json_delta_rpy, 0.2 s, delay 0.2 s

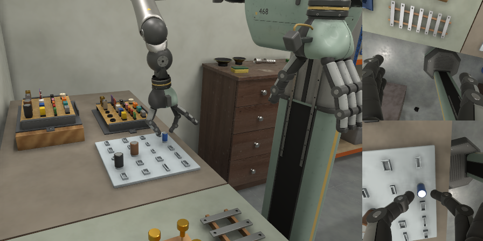R 402 -173 46, -9 0 -100, -98 15 9, 28, tips 0 -24 145, 23 102 129, 0 22 147, -23 103 129. L 399 313 273, 0 1 -100, 0 -100 -1, 126, tips 0 76 145, 23 -74 147, 0 -74 147, -23 -74 147. Base. Camera 860 598 433, -52 -77 -37, -84 55 3

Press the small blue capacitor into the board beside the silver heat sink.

{"right": {"position": {"x": -0.1, "y": 0.1, "z": -0.5}, "grip": 0.11, "thumb": {"thumb_x": 0.0, "thumb_y": 1.6, "thumb_z": 0.0}, "middle": {"middle_x": 0.0, "middle_y": -2.6, "middle_z": 0.0}}}
